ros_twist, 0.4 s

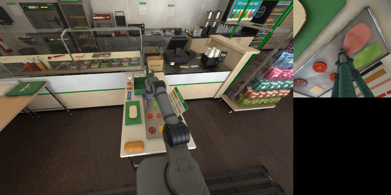R 706 60 40, 0 0 -100, 100 1 0, 8. Camera 22 160 843, 70 -8 -71, -11 -99 0

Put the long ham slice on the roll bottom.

twist: {linear: {x: 0.000, y: 0.000, z: 0.020}, angular: {x: 0.00, y: 0.00, z: 0.00}}
gripper: {position: 0.009}
